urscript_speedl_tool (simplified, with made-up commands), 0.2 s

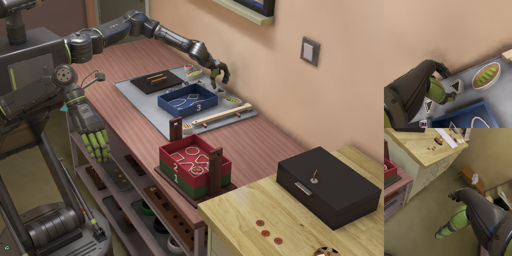R -276 834 1210, 0 100 0, 65 0 -76, 96, tips 15 -12 123, 21 106 124, 4 106 125, -13 107 122, -28 104 102. L 129 1038 2013, 7 100 6, -75 9 -66, 47, tips 15 -16 124, 23 -77 125, 6 -77 125, -10 -40 66, -22 -39 59. Base. Camera 1108, 0 54 84, 100 0 0

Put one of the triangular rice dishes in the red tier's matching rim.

right: speedl(in_tool([0.000, 0.000, 0.000, 0.00, 0.00, 0.00]), a=5)
right: rq_move(0)
right: set_thumb([0.000, 0.000, 0.000])
right: set_index([0.000, 0.000, 0.000])
right: set_middle([0.000, 0.000, 0.000])
right: set_ring([0.000, 0.000, 0.000])
right: set_little([0.000, 0.000, 0.000])
left: speedl(in_tool([0.000, 0.000, 0.019, 0.00, 0.00, 0.00]), a=5)
left: rq_move(132)
left: set_thumb([0.000, 0.000, 0.000])
left: set_index([0.000, 0.000, 0.000])
left: set_middle([0.000, 0.000, 0.000])
left: set_ring([0.000, 0.000, 0.000])
left: set_little([0.000, 0.000, 0.000])
set_base([0.000, 0.000, 0.00])
